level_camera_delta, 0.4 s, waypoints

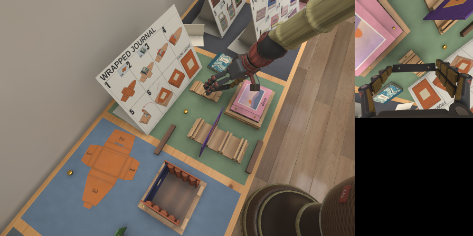R 153 673 477, -38 91 13, -87 -31 -38, 117. Base. Camera 747, -2 89 45, 100 3 0

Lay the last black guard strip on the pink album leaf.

R546502461455535487492 B500500500
